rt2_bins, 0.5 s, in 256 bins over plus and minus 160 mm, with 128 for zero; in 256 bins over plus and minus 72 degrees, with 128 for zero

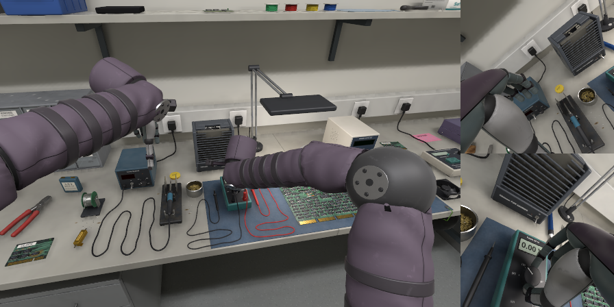R 690 -150 55, 1 1 -100, 97 -23 1, 14, tips 13 21 139, 15 62 140, 7 38 66, -9 36 58, -23 36 52. L 641 95 262, 0 0 -100, -100 0 0, 114, tips 15 24 137, 21 -109 141, 4 -109 140, -13 -110 136, -28 -111 118. Camera 61 -16 619, 82 -15 -55, -18 -98 0

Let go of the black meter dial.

0 128 128 130 128 128 127 219 127 117 130 127 139 131 128 128 128 128 128 128 128 128 128 128 128 128 128 128 128 0 128 128 128 128 128 128 128 128 128 128 128 128 128 128 128
